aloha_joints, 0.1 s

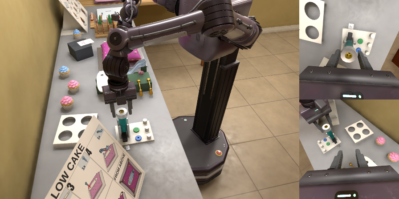R joints 111 52 -94 127 -56 -13 -50, 506 -51 231, 59 43 -68, 60 -80 0, 36. L joints 122 17 -134 74 -65 38 -143, 592 164 139, 0 0 -100, -96 30 0, 50. Torso joints 705. Base. Camera 816 735 740, -39 -64 -66, -85 52 -1
[2.131, 0.289, -2.337, 1.300, -1.138, 0.664, -2.491, 0.45, 1.930, 0.908, -1.634, 2.223, -0.982, -0.228, -0.881, 0.33, 0.705, 0.000, 0.000, 0.000]

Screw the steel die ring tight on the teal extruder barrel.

[2.124, 0.291, -2.323, 1.293, -1.154, 0.657, -2.435, 0.45, 1.929, 0.908, -1.634, 2.222, -0.982, -0.228, -0.882, 0.33, 0.705, 0.000, 0.000, 0.000]
